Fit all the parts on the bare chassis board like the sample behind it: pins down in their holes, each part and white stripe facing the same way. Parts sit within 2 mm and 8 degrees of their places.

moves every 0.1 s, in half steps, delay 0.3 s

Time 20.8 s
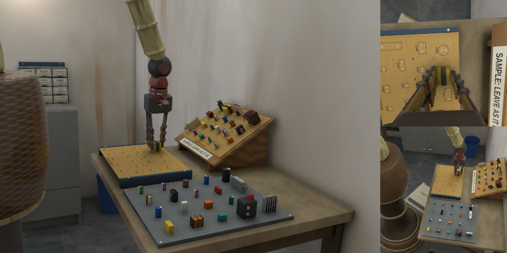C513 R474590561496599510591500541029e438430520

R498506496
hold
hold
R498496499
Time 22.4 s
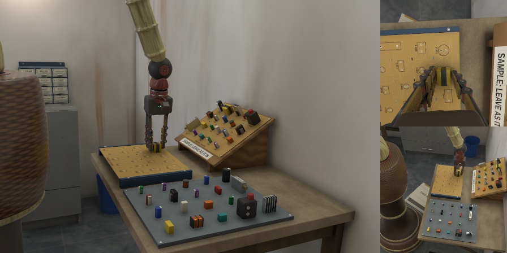C513 R474591561495599510591500541039e438431520

R499470497
R505458489498500499484
R517454471
R533460447497500498500
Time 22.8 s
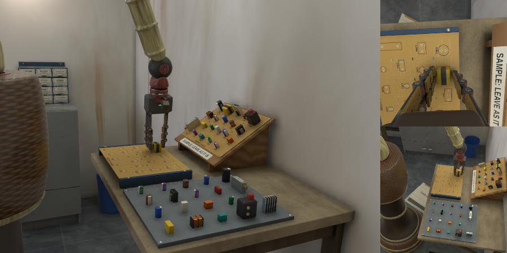C513 R474589561495599510591500541039e437429519

R552472422495500497500
R564484403491500496500
R570494395491500496500
R568498394491500496500
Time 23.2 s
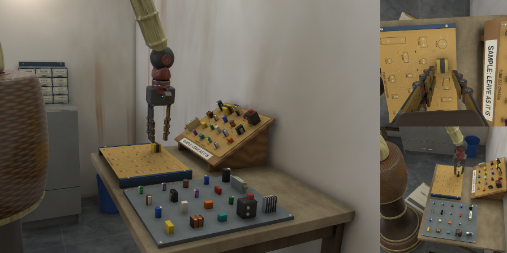C513 R479580553497600508591500541037e439422512

R567498396491500496500
R567496396
R567498396
R567504396
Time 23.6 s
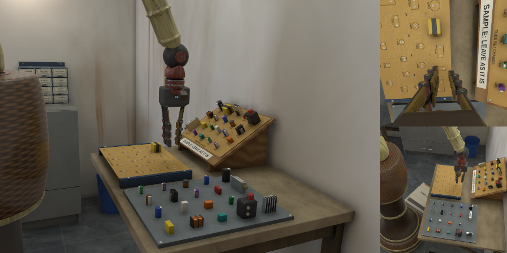C513 R494579531499600502591500541023e446422501

R567514396
R567522396
R566530397
R560534406
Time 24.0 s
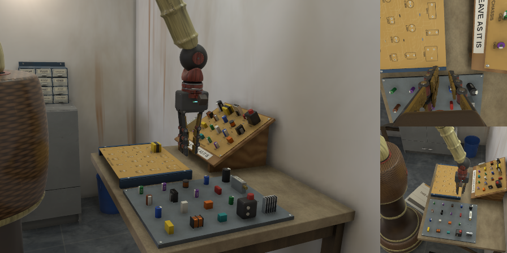C513 R508580509499600501591500541023e454425487

R545534424
R533526447
R515516474
R503506492
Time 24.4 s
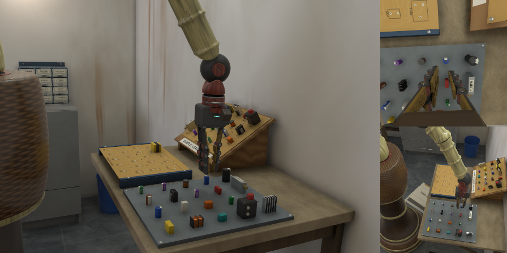C513 R522587487499600501591501541023e463434475

R497500501498498499500
hold
hold
hold
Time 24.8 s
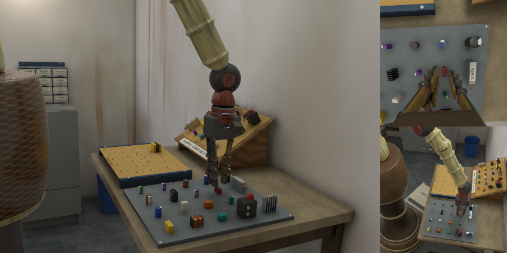C513 R526591482499600501591500541023e464437473

hold
R496496499
R494496501
R494496501
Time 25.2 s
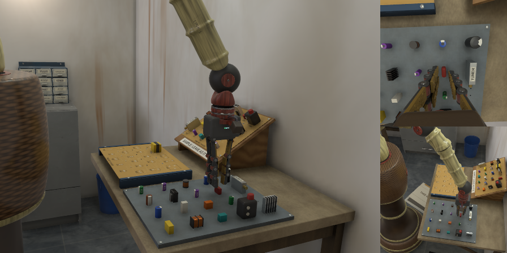C513 R526591482499600500591500542023e465438473

hold
hold
R500504500
R500510500
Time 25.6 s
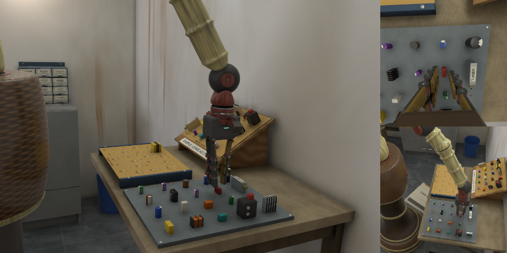C513 R525591482500600500591500542023e464437473

R497518501500502500500
R497520501499502497477
R497516501
R497506501500500500500
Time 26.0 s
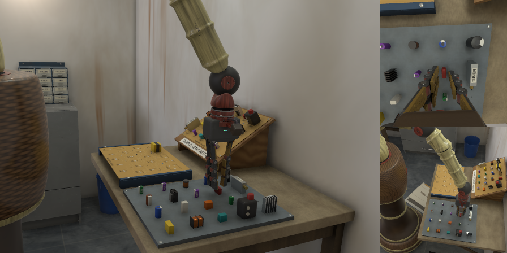C513 R526594482499600500591500542023e465440474

R498500499
hold
R497498501
R497498501
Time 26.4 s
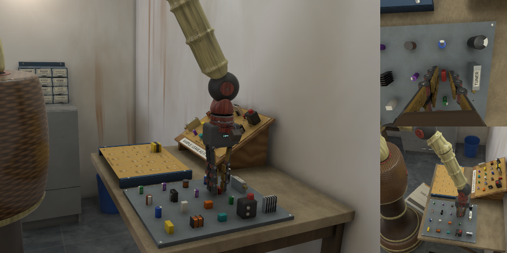C513 R526597482500600500591500541021e466442474

hold
R496500499
hold
hold
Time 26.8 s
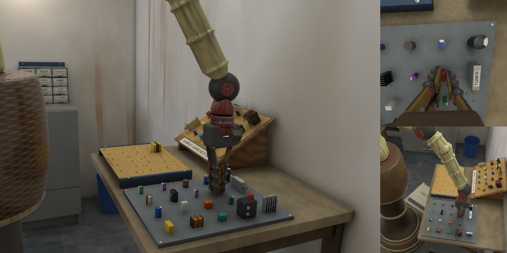C513 R526597482500600500591500541011e466442474

R497494501
R497484501
R497466501
R492452504500504500500
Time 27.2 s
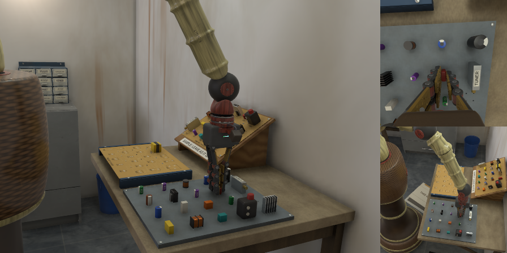C513 R526597482500600500591500541011e466442474

R481450521500520500500
R467456543500536500500
R449472569500556500500
R437486588500572500500
